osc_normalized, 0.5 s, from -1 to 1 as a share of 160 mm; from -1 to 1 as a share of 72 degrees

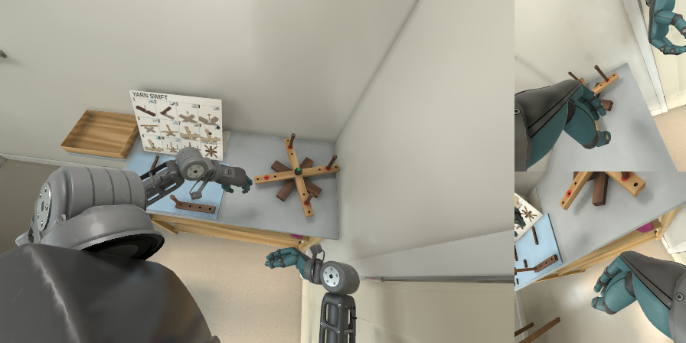R 252 79 172, -87 36 -33, 46 37 -80, 10, tips 15 34 125, 21 59 125, 4 59 125, -12 60 122. L 268 336 212, 3 2 -100, -93 38 -2, 29, tips 15 -25 124, 24 -69 125, 6 -69 125, -10 -40 66. Base. Head 61 62. Camera 192 56 879, 23 41 -88, 87 -49 0

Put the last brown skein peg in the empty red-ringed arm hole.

[0.000, 0.000, 0.000, 0.000, 0.000, 0.000, 0.79, 0.000, 0.000, 0.000, 0.000, 0.000, 0.000, 0.000, 0.000, 0.000, 0.000, 0.000, 0.000, -0.644, 0.377, -0.039, -0.007, 0.007, 0.029, 0.40, 0.000, 0.000, 0.000, 0.000, 0.000, 0.000, 0.000, 0.000, 0.000, 0.000, 0.000, 0.000, 0.000, 0.000, 0.000, 0.000, 0.000]
